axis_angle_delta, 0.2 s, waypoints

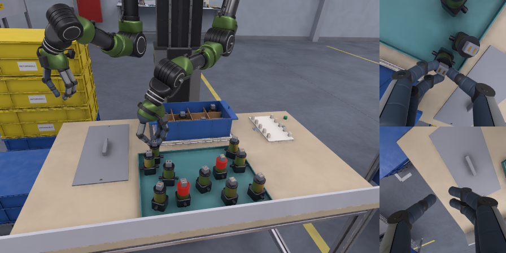R 343 -461 222, 0 0 -100, 45 89 0, 21, tips 0 -20 146, 12 18 146, -12 18 146. L 468 -170 92, -1 4 -100, 38 -92 -4, 6, tips 0 14 144, 12 -14 147, -12 -3 145. Base. Camera 1145 -202 561, -83 19 -52, 19 98 5

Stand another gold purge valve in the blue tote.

right position: 0.0 0.0 0.0; rotation: -0.98 -0.22 0.01 0.1; gripper: 2.2; thumb: 0.0 -0.1 -0.1; index: 0.0 0.0 0.1; middle: 0.0 0.0 0.1
left position: -0.4 0.3 3.7; gripper: 0.0; thumb: 0.0 -0.9 -0.4; index: 0.0 1.2 -0.5; middle: 0.0 0.5 -0.2
base: 0.0 0.0 0.0
